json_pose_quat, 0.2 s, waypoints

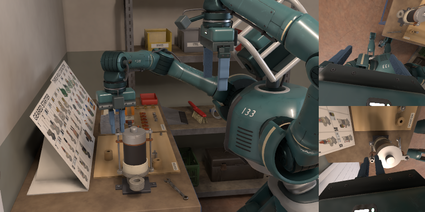R 491 -59 209, 0 0 -100, -98 -19 0, 17. L 263 187 417, 0 0 -100, 0 -100 0, 110. Base. Camera 502 987 625, -13 -94 -32, -99 14 -1
{"right": {"position": [0.491, -0.059, 0.209], "rotation": [0.001, 0.770, -0.638, -0.002], "gripper": 0.017}, "left": {"position": [0.263, 0.187, 0.417], "rotation": [0.002, 1.000, 0.000, 0.001], "gripper": 0.110}, "base": [0.000, 0.000, 0.000]}

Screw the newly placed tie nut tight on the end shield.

{"right": {"rotation": [0.001, 0.896, -0.444, -0.001]}}
